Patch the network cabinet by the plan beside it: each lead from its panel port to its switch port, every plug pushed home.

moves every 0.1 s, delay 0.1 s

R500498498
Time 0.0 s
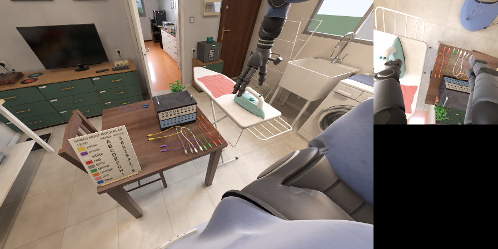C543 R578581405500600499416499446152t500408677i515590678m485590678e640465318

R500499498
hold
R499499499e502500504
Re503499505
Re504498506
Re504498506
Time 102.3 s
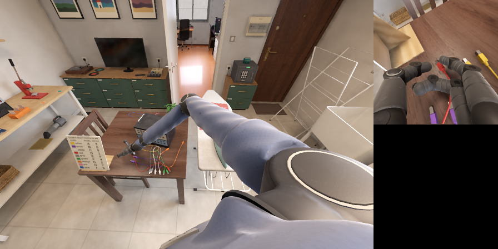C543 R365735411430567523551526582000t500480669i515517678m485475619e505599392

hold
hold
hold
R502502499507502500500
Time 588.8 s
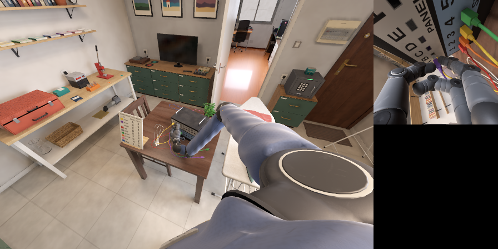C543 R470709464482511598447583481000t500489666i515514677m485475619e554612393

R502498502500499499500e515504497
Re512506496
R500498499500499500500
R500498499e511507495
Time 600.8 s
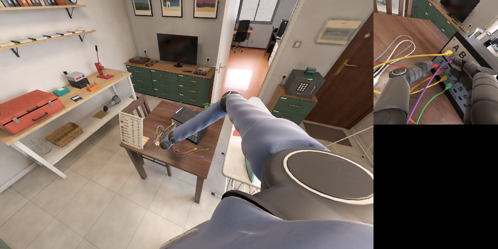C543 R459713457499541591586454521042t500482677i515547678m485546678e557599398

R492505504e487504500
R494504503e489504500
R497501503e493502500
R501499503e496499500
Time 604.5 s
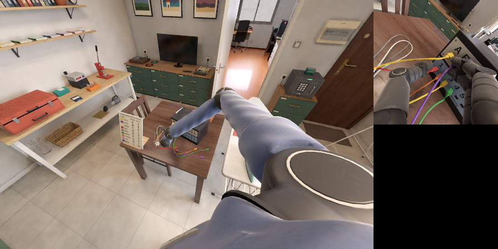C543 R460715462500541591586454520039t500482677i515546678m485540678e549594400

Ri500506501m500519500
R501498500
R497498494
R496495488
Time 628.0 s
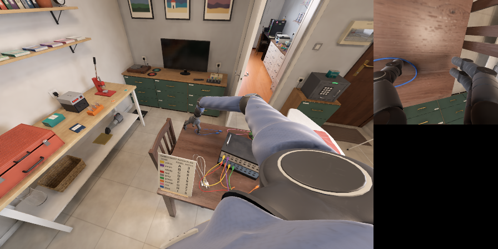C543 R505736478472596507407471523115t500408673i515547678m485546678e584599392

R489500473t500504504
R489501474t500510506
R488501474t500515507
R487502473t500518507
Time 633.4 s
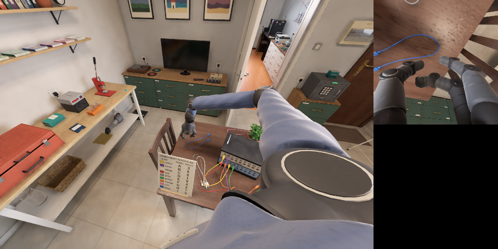C543 R501719444496599512402498481009t500463675i515517678m485473632e593587393

R523502510501478481500t500502498m500500494
R523503510500478480500t500502498m500500494
R522503511499478480500t500502498m500501494
R522503511498478481500t500503498m500501494
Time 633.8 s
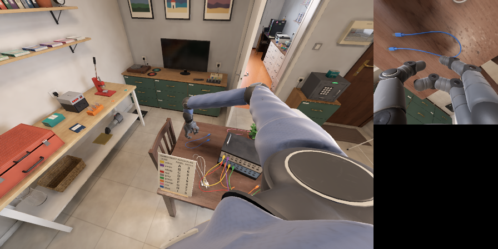C543 R511721450518597515416523451007t500466673i515517678m485474625e582586397

R522503511497479481500t500503498m500501495
R522504510496479480500t500503497m500501496e460495510
R523504510494480480500t500503498e454492511
R523502511493480480500t500502498m500500499e452491510
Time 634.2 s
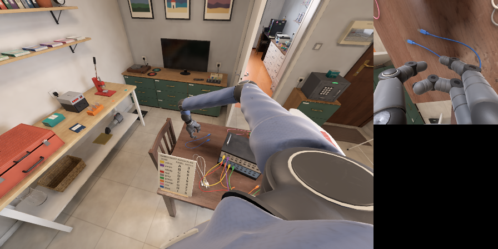C543 R521723455538591517443537427003t500470670i515517678m485475619e568583400

R523503511492481480500e450494508
R524503512491481480500e451503505
R525503512490482480500e455512501
R526504512489483480500
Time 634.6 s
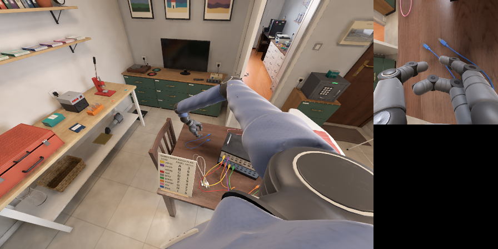C543 R532725460556580519476537410002t500471669i515517678m485475619e552582403

R527505512488484480500
R526507512488485481500
R522512510492489487500
R516516507496494492500
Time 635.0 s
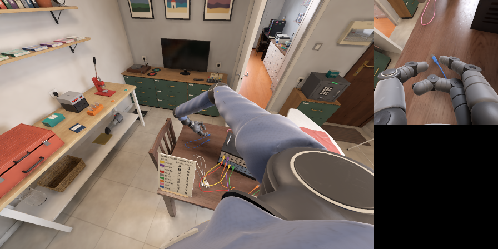C544 R543729466570568519503525403002t500471669i515517678m485475619e539591400

R511512502e487525493
R504504500500499498500e494516495
hold
hold
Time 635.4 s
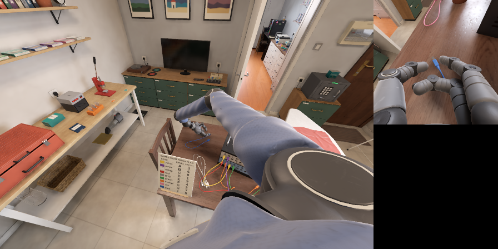C544 R545732467572566520506523403002t500471669i515517678m485475619e536596399

hold
Rt500509500
hold
hold
hold
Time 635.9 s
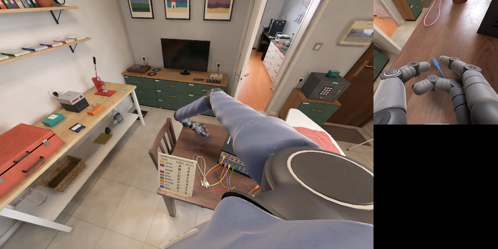C543 R545732467572566520506523403000t500478669i515517678m485475619e537596399

hold
hold
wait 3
R505511501500502500500
R509523503499503500500
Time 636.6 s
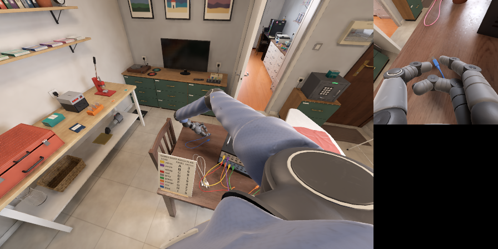C543 R546734468573566519505523403000t500480669i515517678m485475619e535598398

R506524502499502500500
R502514501
R502506499501500501500
R505500500
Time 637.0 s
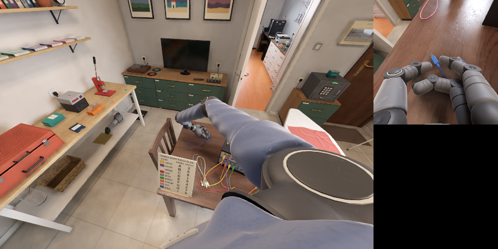C544 R548742469573566517503522403000t500480669i515517678m485475619e532605395

R506499501
R504499501500500500500
R503498501
R502498500
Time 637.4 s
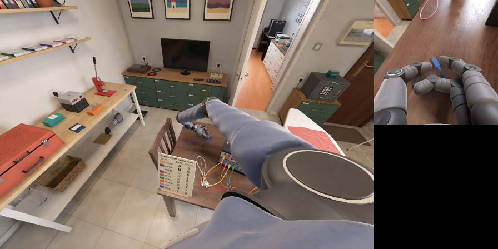C543 R550742470573566517502522403000t500480669i515517678m485475619e532606395

hold
hold
hold
hold
R500499499
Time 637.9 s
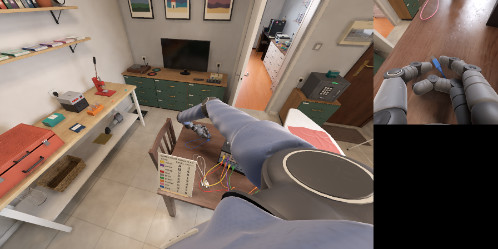C543 R550742470573566517503522403000t500480669i515517678m485475619e532606395

R500500499
R500500498
hold
hold
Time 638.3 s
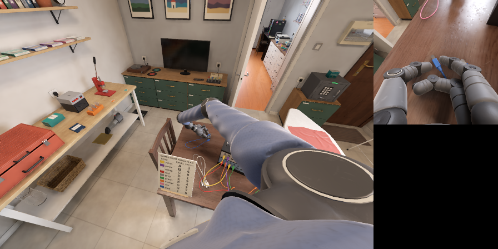C543 R550743470573566517503522403000t500480669i515517678m485475619e532607395

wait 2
R500499499
R500500499
hold
R500499498
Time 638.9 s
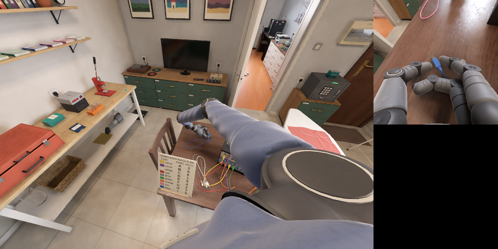C543 R550743471573566517502522403000t500480669i515517678m485475619e531607394

Ri500499500
hold
R500499498501500500500t500507499i500496500
Ri500482492
Rt500509498
Rt500513494
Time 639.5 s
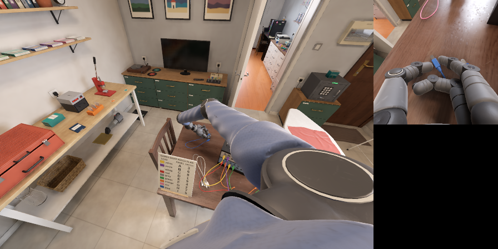C543 R550743471573566518502523403000t500483669i515509676m485475619e531607395

Rt500515493
Rt500516493
Rt500516492
hold
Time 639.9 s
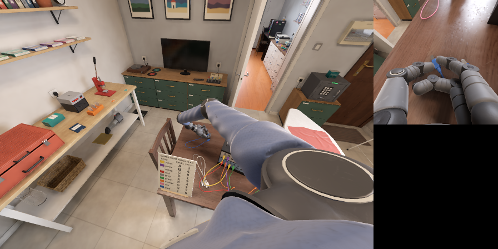C543 R550743471573566518502524403000t500486668i515510675m485475619e532607395

Rt500514493
Rt500513493
Rt500512494
Rt500510494
hold
R500499497t500508495
R500495497501499501500
R500488496502498502500
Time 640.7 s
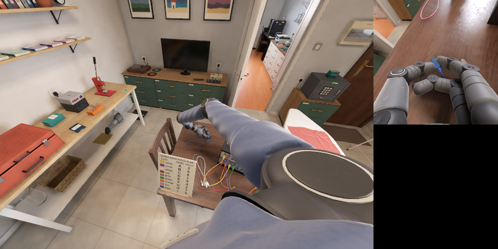C543 R550743471573566518503524403000t500487668i515511676m485475619e533606395

R500477495504496503500t500501500e534475510
R499469494507494505500t500503497e547468512
R499460494509492507500e556461511
R498454493510492508500t500504496e556456508
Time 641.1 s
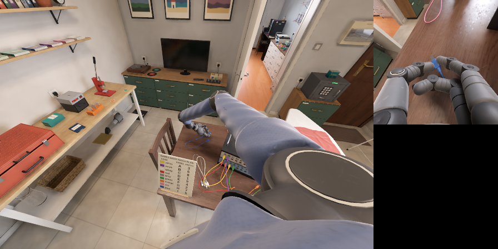C544 R550734469567568529508532405000t500485669i515509675m485475619e553591400

R497451492509492508500t500506496
R496451491508492508500t500509495
R497451491507490507500
R498451491506486506500
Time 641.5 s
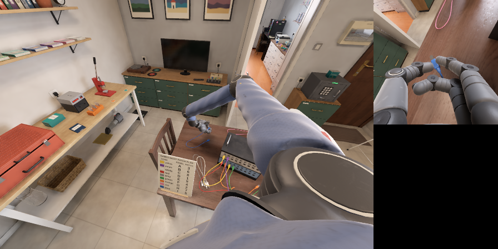C543 R548715466554571545515545412000t500484668i515509675m485475619e576573401

R498451491505483505500e557463488
R498450490505483505500e557465483
R497450490504484505500
R497451491503484505500
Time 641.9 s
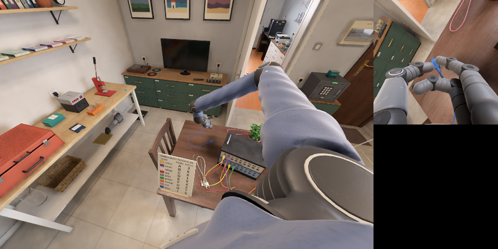C543 R546694463536570561531553421000t500484668i515509675m485475619e600558394

R497451491503484505500
R497450491503484505500
R497450491503484505500e565488457
R497450491502484505500
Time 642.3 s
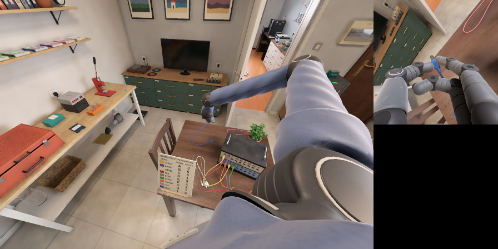C543 R544674460517570570543558431000t500484668i515509675m485475619e626551380

R497451491502483506500
R497451491502483506500
R498450491501483506500
R498450490501484506500
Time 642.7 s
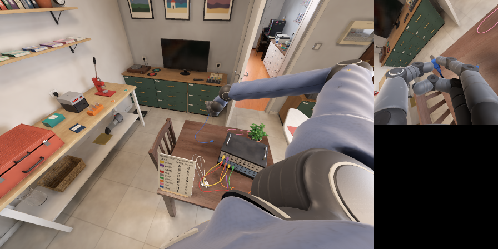C543 R542654457495569573553563444000t500484668i515509675m485475619e649553359

R498451489501485505500
R498450489501486505500
R499450489500487505500
R500451488499487504500
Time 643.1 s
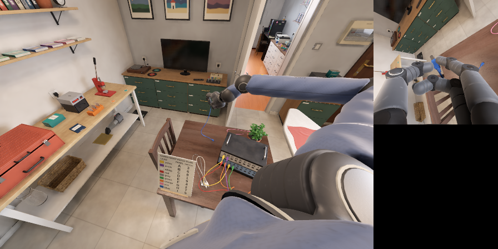C543 R541633453475567570559568456000t500484668i515509675m485475619e661558343

R499450488499487504500
R500451488499487504500
R500450487499487504500
R500450487499487504500
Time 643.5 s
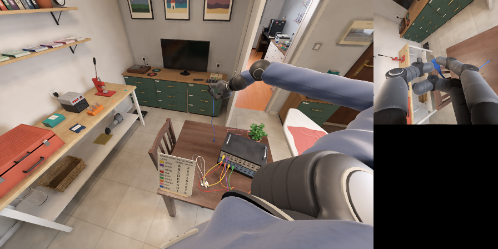C543 R540613448459566563562571467000t500485668i515509675m485475619e667562333

R500453488499488504500e505509488
R499456489499488503500e504508492
R499462491499490503500e501505497
R499470492498492502500
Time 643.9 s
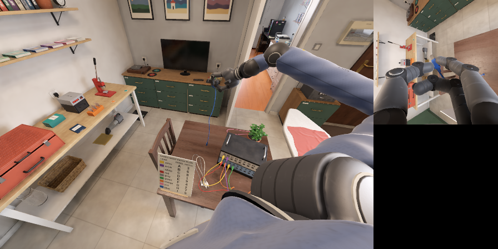C543 R540595444446564555564573477000t500485668i515509675m485475619e668564330

R499478494499494502500
R499486496499496501500
R500493497
R499495498500499500500
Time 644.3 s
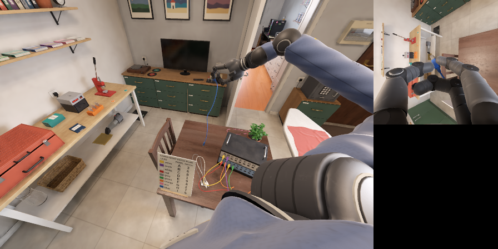C543 R540587442441564550564574480000t500485668i515509675m485475619e668563331

hold
R500497498
hold
hold
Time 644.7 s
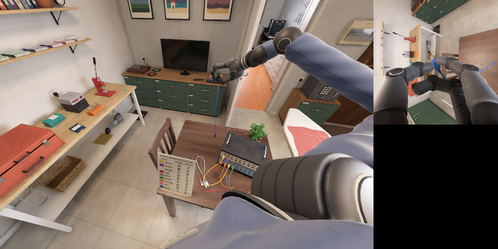C543 R540586442441564550564574481000t500485668i515509675m485475619e668563331

hold
hold
hold
R501498499 B500502501
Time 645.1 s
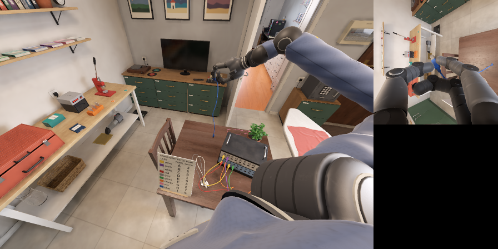C543 R540586442441564550564574481000t500485668i515509675m485475619e668563331

R503498500 B499503501
R503498501 B498503501
R504498501 B498504501
R506498502500501500500 B498505502
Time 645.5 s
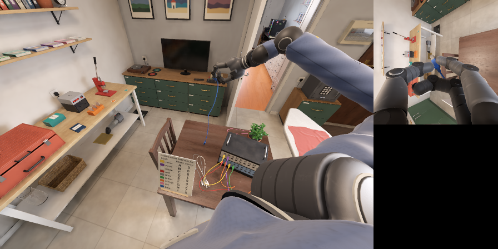C543 R541586443441564550564574481000t500485668i515509675m485475619e668563330

R507498503 B497506502
R507499505 B496507502
R509499505 B496508503
R510498505500501500500 B496509503
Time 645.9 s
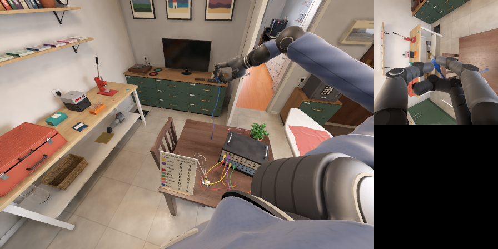C543 R544587445441564550564574480000t500485668i515509675m485475619e668564329

R510498505 B496510503
R511498506 B495511504
R512498507500501500500 B495511504
R513498508e501505497 B495512504
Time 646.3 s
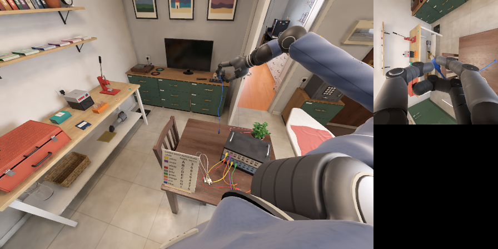C543 R549587448442564550563574479000t500485668i515509675m485475619e668564328

R515498509 B494512504
R515498509501501500500 B494513504
R516498508 B494514505
R516497509500502500500 B493514505
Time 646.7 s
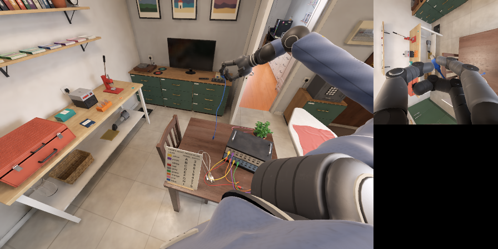C543 R556587453442563551563575479000t500485668i515509675m485475619e668565327

R516497509 B493514505
R517498510 B493515505
R518499510500501499500 B493516505
R517498510500502499500e500503499 B493515505
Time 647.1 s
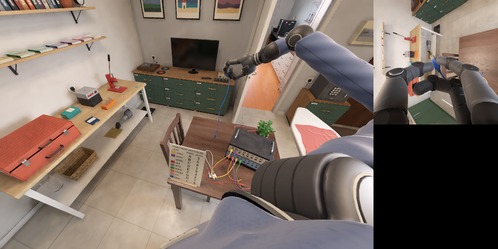C543 R563587458443564552563575478000t500485668i515509675m485475619e668565327

R518498510e500503499 B493516505
R519498510e500503499 B492516506
R519498510500502500500 B492516506
R519498510 B492516506
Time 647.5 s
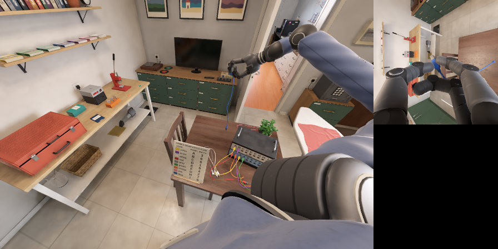C543 R571587463444564553563574476000t500485668i515509675m485475619e669566327

R519498510 B493516505
R518498510501501500500 B493516505
R518498511501502500500 B493516505
R518498510 B493515506
